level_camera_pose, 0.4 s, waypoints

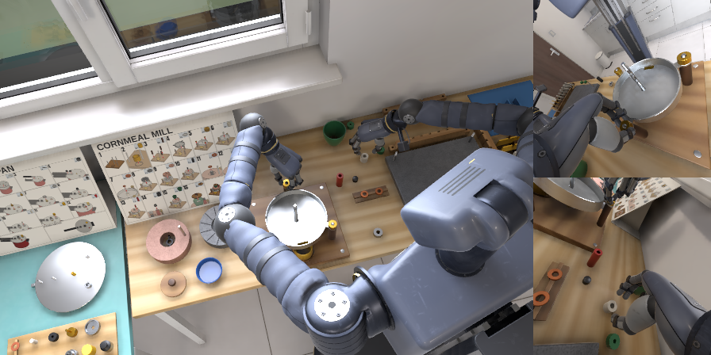R 209 1249 763, 0 100 0, -99 0 13, 35, tips 15 22 124, 24 72 125, 6 72 125, -10 40 66, -21 39 60. L -48 1186 627, 1 100 0, -82 0 57, 13, tips 25 -34 123, 25 -62 126, 5 -60 125, -10 -41 57, -21 -41 52. Base. Camera 1307, -8 88 48, 100 9 0
R552812441500600500401500513035t500500500i500500500m500500500r500500500l500500500 L488797407501600500418500557013t500500500i500500500m500500500r500500500l500500500 B500500500

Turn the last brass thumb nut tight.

R552812440500600500401500513035 L488796407500600500438500578001t489465482i495523490m500516491r500499499 B500500501
